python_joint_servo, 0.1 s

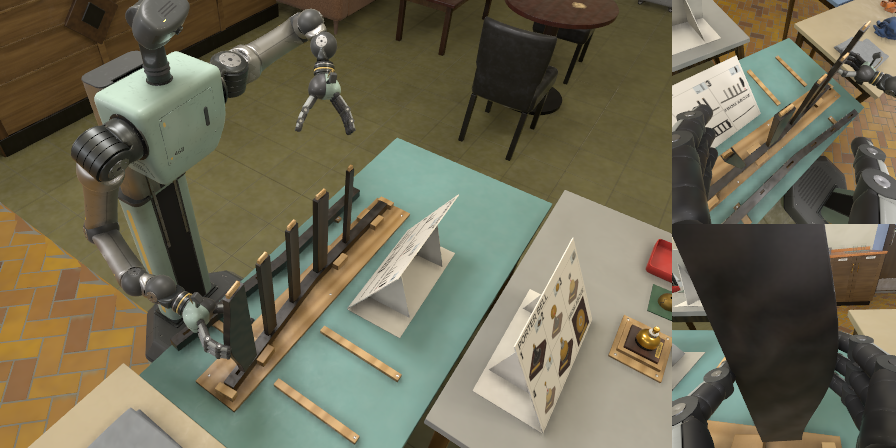R joints -26 1 24 127 -30 -19 106, 512 -307 241, 97 10 -21, 10 -100 -1, 85, tips 0 -52 145, 23 50 147, 0 51 147, -23 48 147. L joints 75 90 -37 138 -64 28 -158, 422 235 526, 42 -60 -68, -74 -66 13, 126, tips 0 76 145, 23 -74 147, 0 -74 147, -23 -74 147. Torso joints 760. Base. Camera 1080 -786 1375, -36 60 -71, 84 54 3
right.servo_j([-0.451, 0.010, 0.411, 2.212, -0.525, -0.326, 1.857])
right.gripper.move(0.085)
right.move_thumb(0.000, -0.052, 0.145)
right.move_index(0.023, 0.050, 0.147)
right.move_middle(0.000, 0.051, 0.147)
right.move_ring(-0.023, 0.048, 0.147)
left.servo_j([1.310, 1.579, -0.646, 2.405, -1.110, 0.491, -2.753])
left.gripper.move(0.126)
left.move_thumb(0.000, 0.076, 0.145)
left.move_index(0.023, -0.074, 0.147)
left.move_middle(0.000, -0.074, 0.147)
left.move_ring(-0.023, -0.074, 0.147)
torso.move(0.760)
base.move(0.000, 0.000, 0.000)

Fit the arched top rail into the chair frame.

right.servo_j([-0.450, 0.013, 0.413, 2.210, -0.527, -0.324, 1.861])
right.gripper.move(0.070)
right.move_thumb(0.000, -0.017, 0.140)
right.move_index(0.023, 0.030, 0.145)
right.move_middle(0.000, 0.030, 0.146)
right.move_ring(-0.023, 0.030, 0.146)
left.servo_j([1.312, 1.571, -0.643, 2.407, -1.116, 0.486, -2.747])
base.move(-0.004, 0.011, -0.038)
